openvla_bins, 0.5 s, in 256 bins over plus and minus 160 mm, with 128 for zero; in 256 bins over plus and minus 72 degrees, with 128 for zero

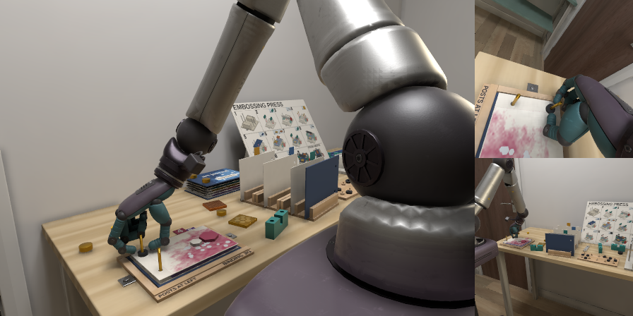R -173 173 551, 3 99 13, -94 7 -34, 10, tips 18 29 107, 18 64 108, 6 43 69, -10 41 62, -21 40 56. Base. Camera 298, -3 -98 -21

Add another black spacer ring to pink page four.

127 114 125 128 128 128 32 128 128 128 128 127 127 128 128 131 128 128 131 128 127 130 128 128 128
